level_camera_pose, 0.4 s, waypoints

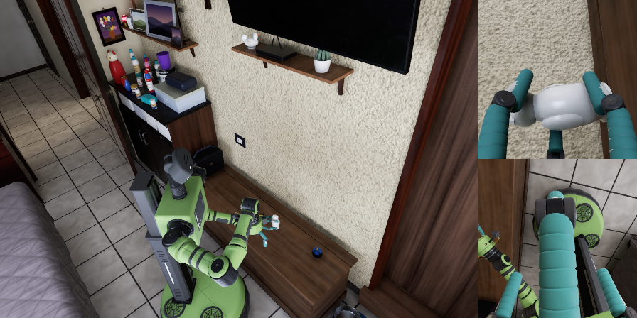R -49 1186 894, 0 100 0, -9 0 -100, 102. L 76 1541 1283, 99 12 -5, -13 86 -50, 59. Camera 1688, -6 62 78, 100 10 0
R488797474500600500491500400102 L519885571599512495487586450059

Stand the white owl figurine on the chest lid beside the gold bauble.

L518907571599512495487586450052
